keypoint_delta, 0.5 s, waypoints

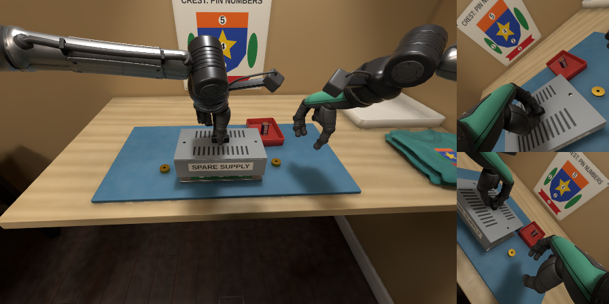R 189 260 359, 1 100 0, -39 0 92, 38, tips 15 20 124, 24 73 125, 6 73 125, -10 40 66, -21 39 59. L -18 278 384, 1 100 0, 6 0 -100, 9, tips 15 -34 124, 23 -59 125, 6 -59 125, -10 -42 56, -22 -41 51. Base. Head -3 33. Camera 393, 0 65 76, 100 -1 0

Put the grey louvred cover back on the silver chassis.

R500500500497501504500501496t501500499i500500500m500500500r500500500l500500500 L499505498500501513502500494t501489497i499506497m500506497r500501501l501501501 B500499500
